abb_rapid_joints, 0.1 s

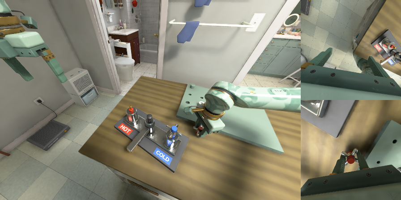R joints 110 47 -109 119 -118 91 -60, 436 -196 25, -1 0 -100, 97 25 -1, 34. L joints 150 64 -115 103 164 -134 87, 436 368 272, 0 0 -100, 0 -100 0, 110. Torso joints 261. Base. Camera 182 7 440, 73 6 -69, 8 -100 0
T_ROB_R: MoveAbsJ [109.5,47.0,-109.1,119.2,-117.9,90.9,-60.2], vmax, fine, tool0;
T_ROB_R: g_MoveTo 33.9;
T_ROB_L: MoveAbsJ [150.4,64.4,-114.8,102.5,164.0,-134.0,86.6], vmax, fine, tool0;
T_ROB_L: g_MoveTo 110.0;
Set_torso [260.7];
Set_base [0.0,0.0,0.0];

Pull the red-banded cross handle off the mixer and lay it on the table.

T_ROB_R: MoveAbsJ [109.3,46.9,-109.1,119.3,-118.1,90.7,-59.9], vmax, fine, tool0;
T_ROB_R: g_MoveTo 24.0;
Set_base [-0.1,0.0,0.0];
